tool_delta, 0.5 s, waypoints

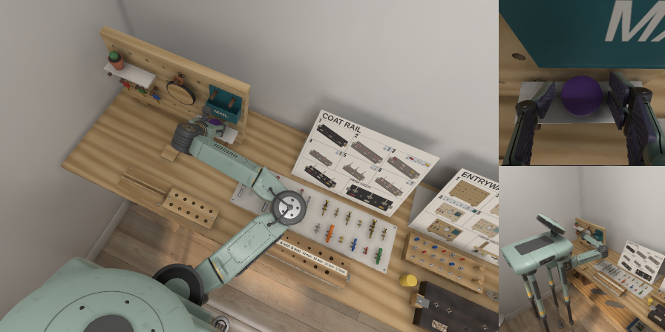R -68 946 578, 29 71 64, 91 0 -41, 66. Base. Camera 1100, 6 92 40, 100 -7 0

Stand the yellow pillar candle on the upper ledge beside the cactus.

R498501479500500500501
